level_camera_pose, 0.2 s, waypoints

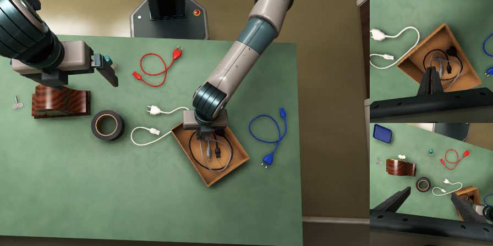R -242 553 179, 0 100 0, 100 0 8, 128. L 57 814 72, -3 97 -26, 100 4 5, 4. Camera 906, 0 99 14, 100 0 0
R440638295500600500600500508128 L514704268497597474600504505004

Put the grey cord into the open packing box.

L510713271498597477599499486000
